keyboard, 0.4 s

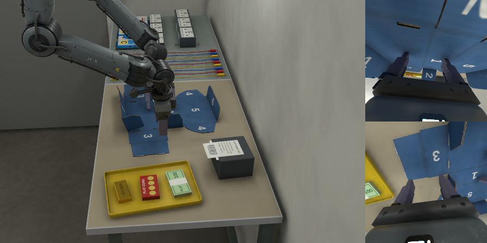R -71 836 1230, -2 99 11, -17 -12 98, 63. L -83 892 1447, 10 78 -62, 99 0 16, 84. Base. Camera 913, 0 56 83, 100 0 0

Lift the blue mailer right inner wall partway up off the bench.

R> a35 f23 s38 k1
